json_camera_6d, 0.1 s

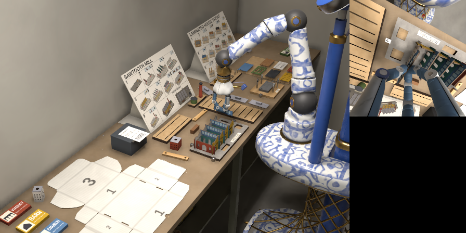R 221 -36 2083, 4 84 54, -60 45 -66, 0, tips 0 -9 146, 5 5 146, -6 5 145. Base. Camera 1180, -1 -85 -53
{"arm": {"position": [0.221, -0.036, 2.083], "rotation": [0.796, 0.299, -0.526, -0.604, 0.452, -0.657], "gripper": 0.000, "thumb": [0.000, -0.009, 0.146], "index": [0.005, 0.005, 0.146], "middle": [-0.006, 0.005, 0.145]}, "base": [0.000, 0.000, 0.000]}

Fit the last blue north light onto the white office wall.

{"arm": {"position": [0.224, -0.028, 2.071], "rotation": [0.843, 0.258, -0.473, -0.537, 0.470, -0.701], "gripper": 0.000, "thumb": [0.000, 0.003, 0.140], "index": [-0.008, -0.005, 0.136], "middle": [0.007, -0.003, 0.136]}, "base": [0.000, 0.000, 0.000]}
